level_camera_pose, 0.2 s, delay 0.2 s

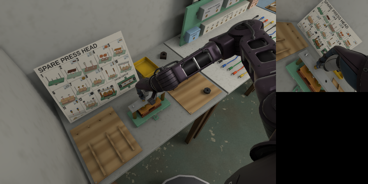R -11 595 398, -1 100 0, -77 -1 64, 0, tips 12 37 104, 20 43 106, 6 44 105, -8 34 53, -18 33 48. Base. Camera 741, -5 81 58, 100 6 0
R497649349499600500423499564000t500500500i500500500m500500500r500500500l500500500 B500500500

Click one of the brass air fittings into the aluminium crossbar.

R498652349500600500423500564000t502514494i498493497m499494497r500500497l501500497
